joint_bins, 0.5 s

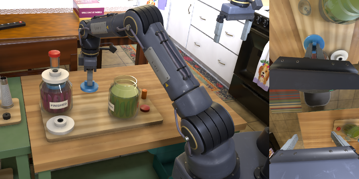R joints -34 13 3 88 -17 92 39, 369 -78 368, 0 0 -100, 0 100 0, 110. L joints 5 49 -19 59 -6 68 60, 597 374 121, 0 0 -100, -97 26 0, 11. Torso joints 527. Base. Camera -437 660 736, 78 -37 -51, -38 -92 9

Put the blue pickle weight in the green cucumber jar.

128 128 128 128 128 128 128 255 93 83 123 161 118 148 148 0 128 128 128 128
